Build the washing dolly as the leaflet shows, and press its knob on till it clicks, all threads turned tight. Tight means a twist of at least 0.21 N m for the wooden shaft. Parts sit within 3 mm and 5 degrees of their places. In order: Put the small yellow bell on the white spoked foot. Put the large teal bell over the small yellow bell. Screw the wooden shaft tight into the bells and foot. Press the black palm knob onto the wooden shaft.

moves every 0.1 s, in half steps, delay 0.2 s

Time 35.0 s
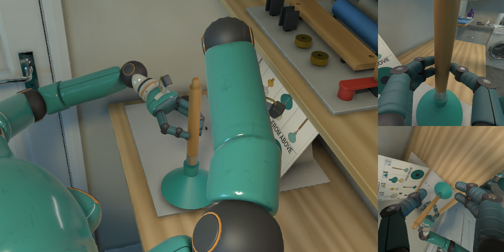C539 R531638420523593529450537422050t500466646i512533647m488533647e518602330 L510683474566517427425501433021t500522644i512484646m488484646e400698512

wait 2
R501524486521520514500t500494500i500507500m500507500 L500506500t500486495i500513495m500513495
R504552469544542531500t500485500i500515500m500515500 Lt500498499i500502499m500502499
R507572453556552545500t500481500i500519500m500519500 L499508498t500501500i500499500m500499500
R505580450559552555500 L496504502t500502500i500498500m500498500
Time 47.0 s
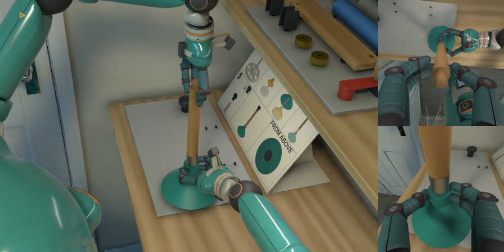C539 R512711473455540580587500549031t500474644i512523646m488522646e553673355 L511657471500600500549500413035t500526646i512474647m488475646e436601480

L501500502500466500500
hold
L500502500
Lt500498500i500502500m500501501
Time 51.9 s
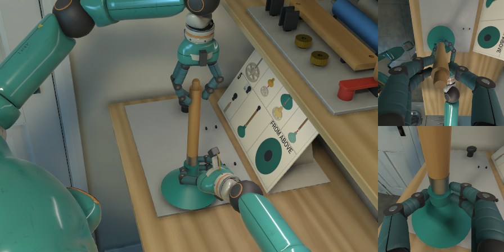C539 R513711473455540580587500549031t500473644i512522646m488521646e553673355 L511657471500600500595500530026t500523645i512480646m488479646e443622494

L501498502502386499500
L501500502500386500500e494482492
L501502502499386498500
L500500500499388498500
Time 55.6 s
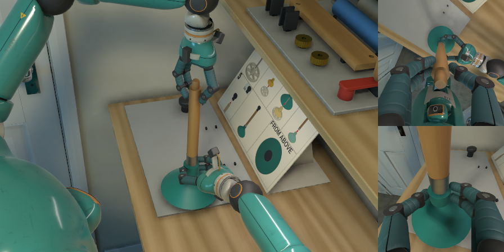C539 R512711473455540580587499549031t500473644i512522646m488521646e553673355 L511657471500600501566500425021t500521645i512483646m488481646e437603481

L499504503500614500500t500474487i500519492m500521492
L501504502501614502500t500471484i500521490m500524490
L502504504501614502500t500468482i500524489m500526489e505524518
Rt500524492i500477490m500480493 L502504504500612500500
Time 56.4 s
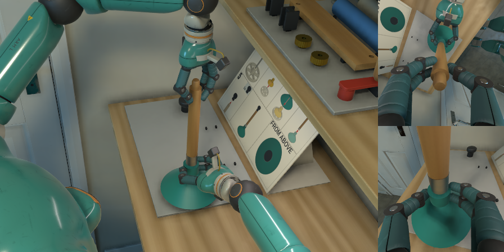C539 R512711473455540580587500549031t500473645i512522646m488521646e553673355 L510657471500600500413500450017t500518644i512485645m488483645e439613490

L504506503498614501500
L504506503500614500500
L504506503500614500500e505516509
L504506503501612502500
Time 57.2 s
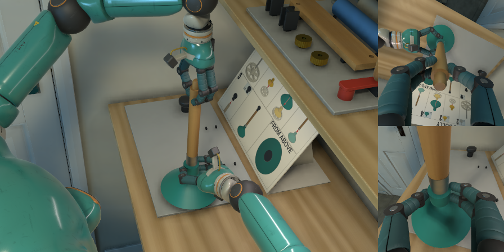C539 R513711473455540580587500549031t500473645i512522646m488521646e553673355 L510657471500600500460500592017t500518644i512485645m488483645e442621494

L504506500500614500500e497496499
L504506500501614502500
L504506498501614502500e502502499
L504506498499614503500e501498497
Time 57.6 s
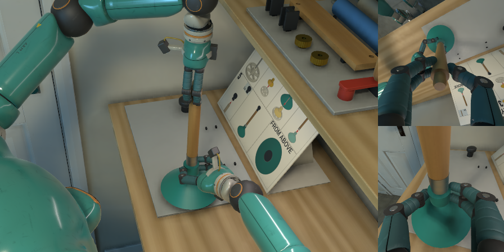C539 R513711473455540580587500549031t500473645i512522646m488521646e553673355 L510657471500600500542500591017t500518644i512485645m488483645e442622494

L504506498498614501500
L504506498500608500500
L503506496500568500500e504508503
hold
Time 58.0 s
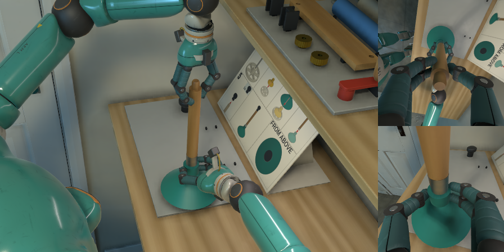C539 R513711473455540580587500549031t500473645i512522646m488521646e553673355 L511657471500600500595500530017t500518644i512485645m488483645e443624495

L501506497500504500500
hold
L502506499t500475487i500518492m500520492
L502504499t500491497i500506498m500507498
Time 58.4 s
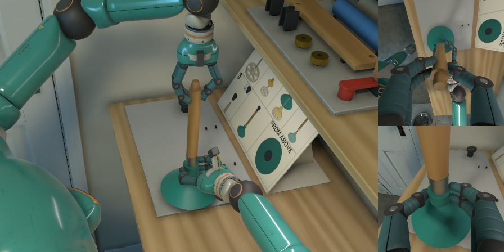C539 R512711473455540580587500549031t500473645i512522646m488521646e553673355 L511657471500600500600500510017t500518644i512485645m488483645e443623495

L502500499t500501500i500499500m500499500
Lt500502500i500498500m500498500
L502498499500492500500t500503500i500497500m500497500
L502496499500454500500t500503500i500497500m500497500
L502494499500412500500e494482492
L500496500500390500500t500501500i500498500
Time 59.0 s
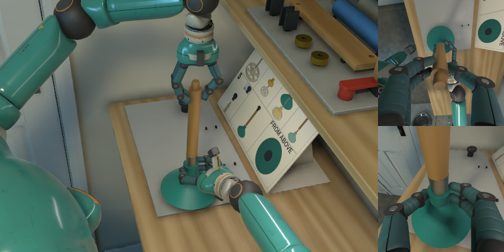C539 R512711473455540580587500549031t500473645i512522646m488521646e553673355 L511657471500600500599500516024t500521644i512481645m488479646e443623494

L501498502502386499500
L501504502500386500500e494484494
L502502499500388500500t500502500i500497500m500499500
L501500502500388500500t500502501i500497501m500498501e494480492
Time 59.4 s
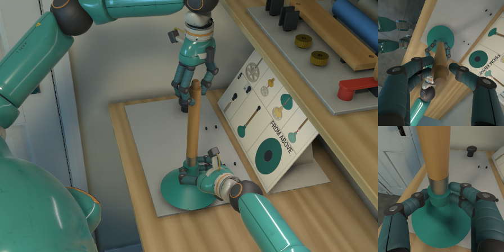C539 R512711473455540580587500549031t500473645i512522646m488521646e553673355 L511656471500600500558500582027t500523644i512479646m488477646e442619493

L501500502500386500500t500503501i500497501
L501500502500386500500i500497501m500498501
L501500502502388499500e492480489
L500500500501388497500m500499500
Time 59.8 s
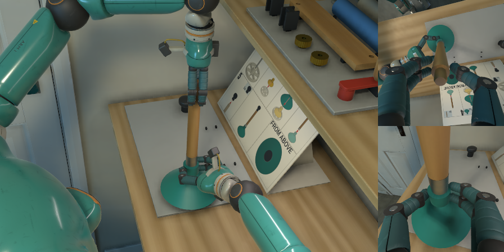C539 R512711473455540580587500549031t500473645i512522646m488521646e553673355 L511656471499600500478500597032t500525645i512476646m488476646e441616491

L500500500499386498500e492478489
L501502502500386500500
L501500502500388500500
L501500502500388500500e494480485
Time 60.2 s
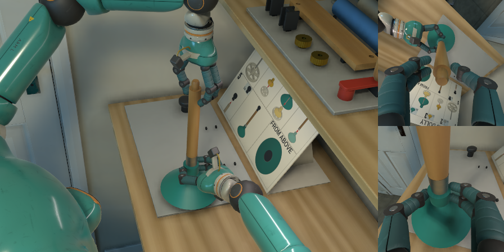C539 R512711473455540580587500549031t500473645i512522646m488521646e553673355 L511656471500600500413500549034t500526645i512475647m488475647e439611488

L500500500499388498500
L502500499501388497500e493478483
L501502502500386500500
L501500502500386500500e498478479
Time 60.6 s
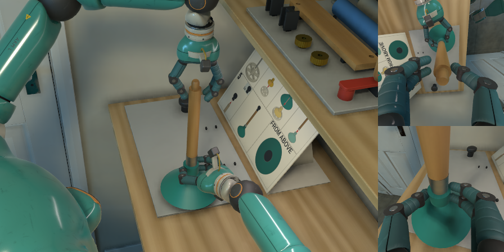C539 R512711473455540580587500549031t500473645i512522646m488521646e553673355 L511656471500600500405500468034t500526645i512475647m488475647e437607485

L501500502500388500500
L500498500499388498500
L500502500499388498500
L500500500500386500500e500500500
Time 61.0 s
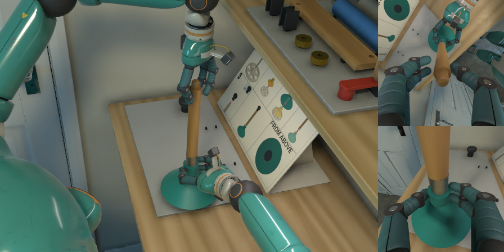C539 R512711473455540580587500549031t500473645i512522646m488521646e553673355 L511656471500600500451500413034t500526645i512475647m488475647e437603482

L501500502500386500500
L502502504500388500500e501502502
L500500500500396500500
L500502500500434500500
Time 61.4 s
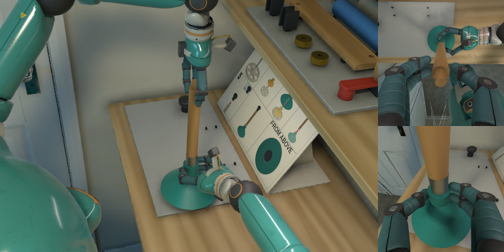C539 R512711473455540580587500549031t500473645i512522646m488520646e553673355 L511656471500600500542500409034t500526645i512475647m488475647e436602481

L500500500500474500500
hold
L503500501
hold
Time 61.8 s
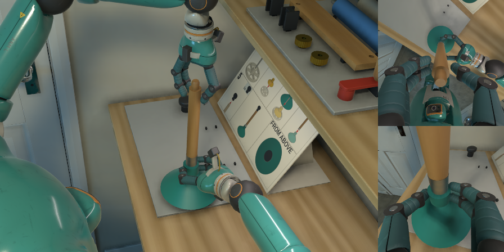C539 R512711473455540580587500549031t500473645i512522646m488520646e553673355 L511656471500600500574500433034t500526645i512475647m488475647e436602480

Lt500497500i500504500m500504500
Lt500493500i500507500m500507500
L501502502t500491498i500507498m500507498
L501504502t500498500i500503500m500503500
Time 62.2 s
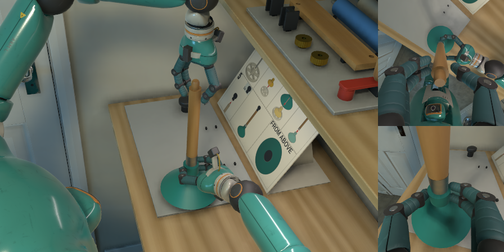C539 R512711473455540580587500549031t500473645i512522646m488520646e553673355 L511656471500600500574500433031t500524645i512476647m488476647e436602480

L500504500i500504500m500500501
L500504500t500502501m500499501
L501504502500508500500t500497499i500502499m500503499
L501504502500546500500t500483494i500511496m500514495
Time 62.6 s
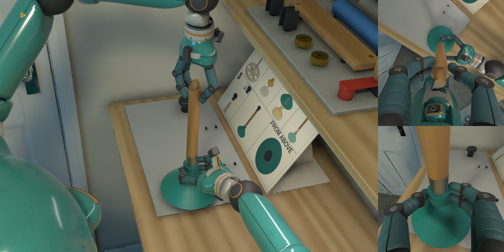C539 R512711473455540580587500549031t500473645i512522646m488520646e553673355 L511657471500600500574500433023t500521645i512481646m488480647e436602480

L501504502500588500500t500479491i500514494m500517494
L501504502501610502500t500478490i500516493m500518493e503520519
L499504503501612502500t500475487i500518492m500520491
L499504503500612500500t500472485i500520491m500523490e501520520
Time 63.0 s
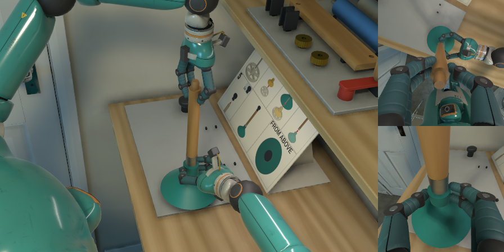C539 R512711473455540580587500549031t500473645i512522646m488520646e553673355 L511657471500600500539500408018t500518644i512485645m488482646e437605484

L500504504500612500500t500470483i500522490m500525489
L500504504501614502500t500468482i500523489m500527488e506520515
L502504504501614502500
L502506504499614503500
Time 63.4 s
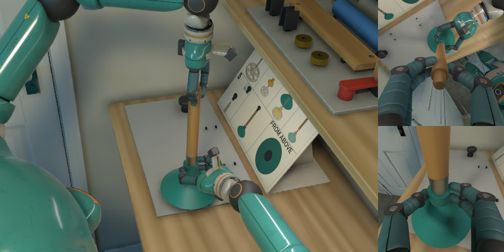C539 R512711473455540580587500549031t500473645i512522646m488521646e553673355 L511657471500600500458500409017t500518644i512486645m488482646e438609487

L502506504498612501500e507518512
L503506505500612500500
L503506505500612500500
L502506504501614502500
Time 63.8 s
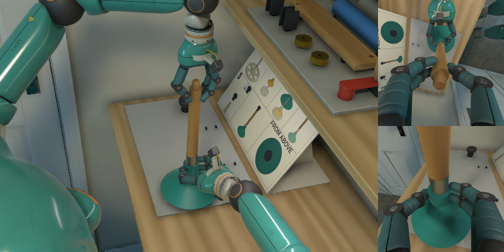C539 R512711473455540580587500549031t500473645i512522646m488521646e553673355 L510657471500600500404500471017t500518644i512486645m488482646e439613490

L504506503501614502500e509520509
L504506503499614503500
L505506502498612501500e508518507
L505506502500612500500
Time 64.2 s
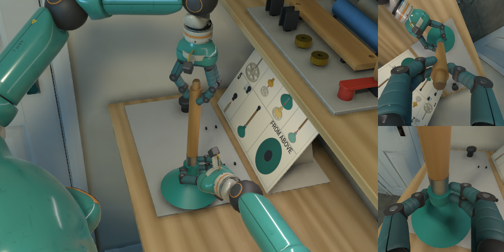C539 R513711473455540580587500549031t500473645i512522646m488521646e553673355 L510657471500600500410500543017t500518644i512486645m488482646e440617492

L504508503501614502500
L504508500501614502500e511516503
L504508500498614501500e506512503
L504508500498614501500e503504501
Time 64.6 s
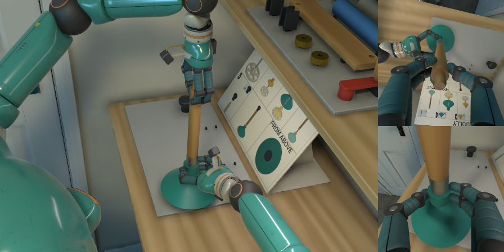C539 R513711473455540580587500549031t500473645i512522646m488521646e553673355 L510657471500600500481500598017t500518644i512486645m488482646e442621494

L504508500501614502500e504502498
L504506498501614502500e504502498
L505506497500614500500e502500499
L504506498498614501500e503504501
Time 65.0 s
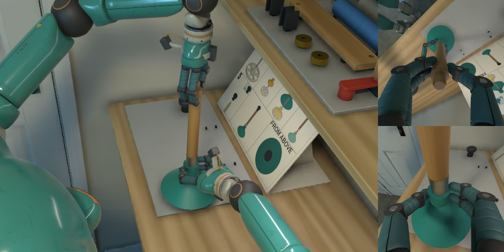C539 R512711473455540580587500549031t500473645i512522646m488521646e553673355 L510657471500600500561500580017t500518644i512486645m488482646e442622494

L503506496500606500500
L503506496500566500500
L502506499500526500500
hold
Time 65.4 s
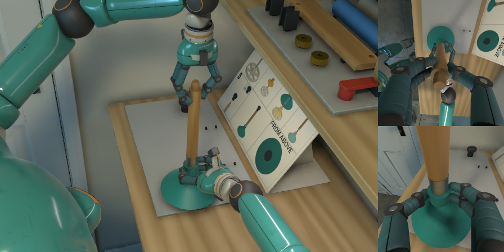C539 R512711473455540580587500549031t500473645i512521646m488520646e553673355 L511657471500600500598500521017t500518644i512486645m488482646e443623494

hold
L502504499t500475488i500517493m500521492
L502502499t500491497i500506498m500507498
L501500497t500501500i500499500m500499500
L501498497500490500500t500502500i500498500m500498500
L502496499500452500500t500503500i500497500m500497500e497488495
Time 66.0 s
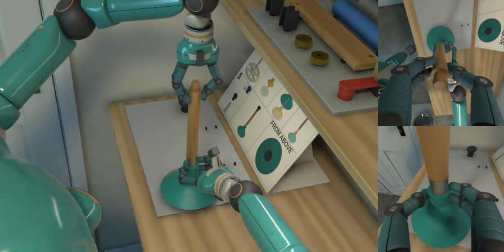C539 R512711473455540580587500549031t500473645i512521646m488520646e553673355 L511657471500600500600500509018t500518644i512485645m488481646e443623494

L502496499500412500500t500503500i500497500m500497500
L502496499500392500500t500505500i500494500m500496500e491478491
L501500502500388500500i500493500
L501500502502386499500t500503501i500493501
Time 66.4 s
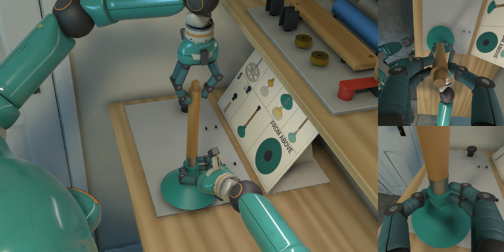C539 R512711473455540580587500549031t500473645i512521646m488520646e553673355 L511656471500600500586500550026t500522645i512480646m488478646e442620493

L501502502500386500500i500497501e492482493
L501500502500388500500m500499500
L501500502500388500500
L500500500500388500500e494482492
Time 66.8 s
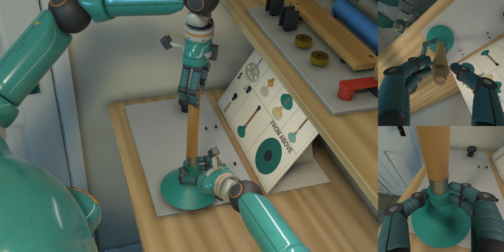C539 R512711473455540580587500549031t500473645i512521646m488520646e553673355 L511656471500600500530500595034t500526645i512474646m488475646e441618492

L501500502502386499500
L502500499501386497500e491478487
L503504501499388498500
L501500502500388500500e493482488
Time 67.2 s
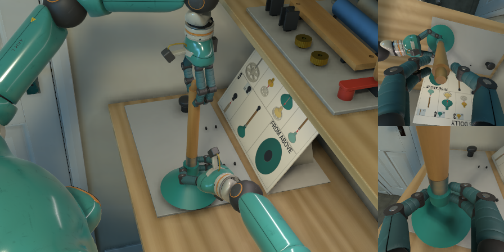C539 R512711473455540580587500550031t500473645i512521646m488520646e553672355 L511656471500600500450500586035t500526645i512474647m488475646e440614490

L501496502500388500500
L500500500500388500500e493478483
L500504500500386500500
L500500500499386498500e491478484
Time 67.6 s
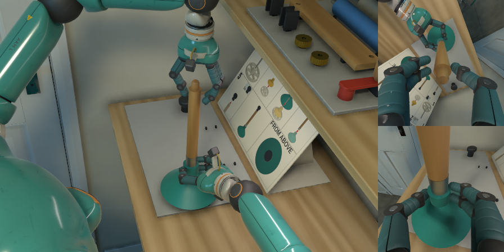C539 R512711473455540580587500549031t500473645i512521646m488520646e553673355 L511656471500600500401500510035t500526645i512474647m488475646e438608486

L501500502501388497500
L501500502500388500500e496478480
L501500502500388500500
L501498502500388500500e497490490
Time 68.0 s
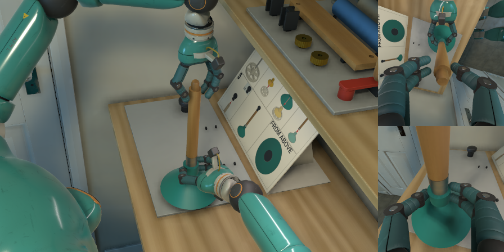C539 R512711473455540580587500550031t500473645i512521646m488520646e553673355 L511656471500600500419500441035t500526645i512474647m488475646e437605484

L500502500500388500500
L500502500500386500500e497500499
L502500499502386499500e496502502
L501502502500386500500
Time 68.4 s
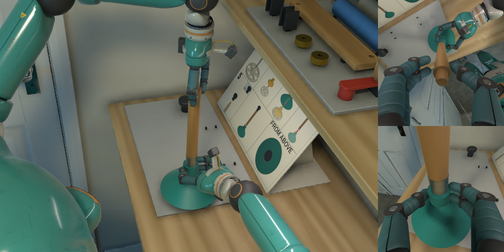C539 R512711473455540580587500549031t500473645i512521646m488520646e553673355 L511656471500600500500500400035t500526645i512474647m488475646e436602481

L501498502499396498500
L501502502500434500500
L502500499500476500500
L503502501500496500500
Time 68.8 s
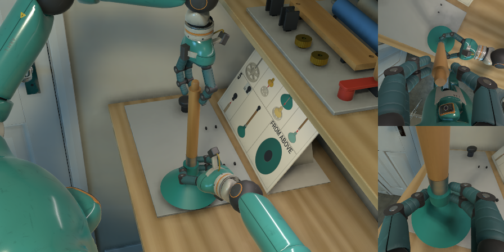C539 R512711473455540580587500549031t500473645i512521646m488520646e553673355 L511656471500600500570500429035t500526645i512474647m488475646e436601480

L501500502
Lt500496500i500504500m500504500
L501502502t500495500i500511500m500510500
Lt500495500
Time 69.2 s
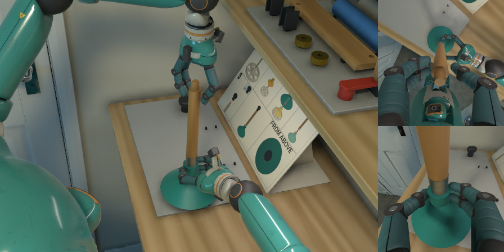C539 R512711473455540580587500549031t500473645i512521646m488520646e553673355 L511656471500600500573500432034t500526645i512474647m488475646e436601480

L501504502t500495500i500505500m500505500
L500504500t500495500i500503500m500499500
Lt500493498i500505498m500506498
L501504502500508500500t500481492i500515494m500517494
L501506502500546500500t500471484i500524489m500526489
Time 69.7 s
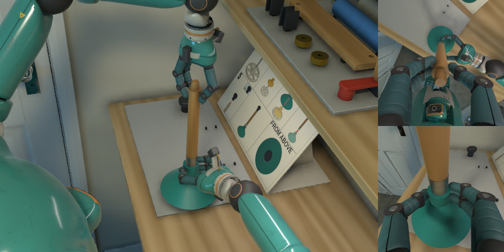C539 R512711473455540580587500549031t500473645i512521646m488520646e553673355 L511657471500600500573500432021t500520646i512483647m488480647e436601480

L501506502500586500500t500476488i500519492m500522491
L501506502501608502500t500481491i500514494m500518493e506520520
L501506502501614502500t500479490i500516494m500519493
L501508502500614500500t500476488i500517492m500521491
